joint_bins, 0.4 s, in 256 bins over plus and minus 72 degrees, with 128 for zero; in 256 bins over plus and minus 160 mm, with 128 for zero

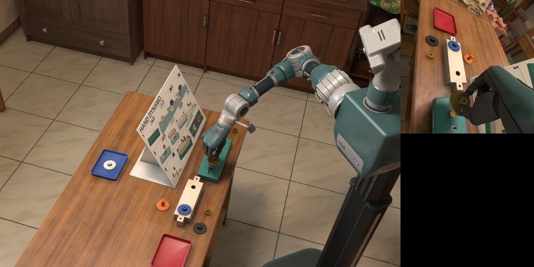R joints -42 63 19 118 59 -41 0, 372 -357 125, 0 -1 -100, 95 30 0, 3, tips 15 34 124, 16 60 126, 7 44 67, -10 41 60, -21 40 54. Torso joints 803. Base. Camera 969 752 1481, -31 -64 -70, -92 38 6

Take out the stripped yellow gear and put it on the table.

166 133 86 120 138 130 106 0 127 129 128 128 127 128 128 128 128 128 128 127 128 128 128 129 128 128 128
